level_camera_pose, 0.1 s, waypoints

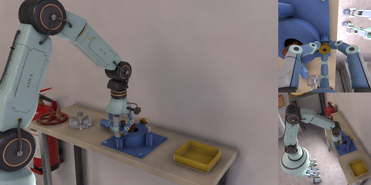R -75 536 1085, 0 100 0, -93 0 -36, 22, tips 0 -19 146, 17 10 146, -16 9 146. Base. Camera 606, 0 32 95, 100 0 0
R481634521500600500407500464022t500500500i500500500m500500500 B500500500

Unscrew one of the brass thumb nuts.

R481634521500600500416500446008t500501500i499499499m502499499
